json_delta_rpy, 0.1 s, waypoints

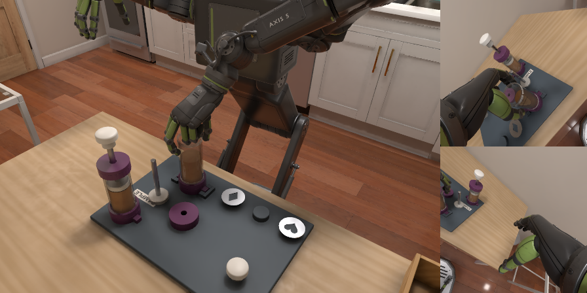R 355 -208 323, -1 0 -100, 100 0 -1, 96, tips 15 -12 123, 21 106 124, 4 106 125, -13 107 122, -28 104 102. L 446 102 147, -1 0 -100, -92 39 0, 63, tips 15 -8 124, 24 -85 125, 6 -85 126, -10 -40 66, -21 -39 60. Base. Camera 935 500 615, -66 -43 -61, -55 84 0

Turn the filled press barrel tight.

{"right": {"position": {"x": 0.8, "y": -0.6, "z": 0.6}, "rotation": {"roll": 0.1, "pitch": -0.4, "yaw": 0.0}}, "left": {"position": {"x": 1.1, "y": -1.7, "z": 2.0}, "rotation": {"roll": 0.1, "pitch": 0.1, "yaw": 21.1}, "grip": 0.51, "thumb": {"thumb_x": 0.0, "thumb_y": -7.4, "thumb_z": 0.0}, "index": {"index_x": 0.0, "index_y": 8.0, "index_z": 0.0}, "middle": {"middle_x": 0.0, "middle_y": 7.5, "middle_z": 0.0}, "ring": {"ring_x": -0.1, "ring_y": -0.1, "ring_z": -0.6}, "little": {"little_x": 0.5, "little_y": 0.9, "little_z": -0.6}}, "base": {"forward": 0.1, "left": -0.1, "turn_left": 0.0}}
